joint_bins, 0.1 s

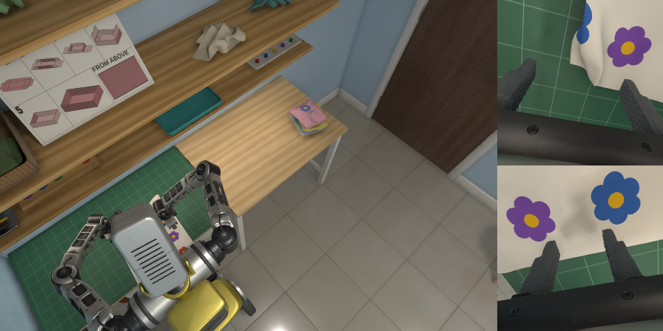R joints 90 30 -123 100 -97 57 -11, 409 -130 799, 1 0 -100, 99 -10 1, 49. L joints 84 16 -114 62 -83 65 -46, 537 110 813, 0 0 -100, -100 3 0, 94. Torso joints 424. Base. Camera -280 -73 2303, 38 -32 -86, -68 -73 -3

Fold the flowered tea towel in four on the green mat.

128 128 128 128 128 128 128 114 129 134 126 142 124 125 133 192 128 128 128 128
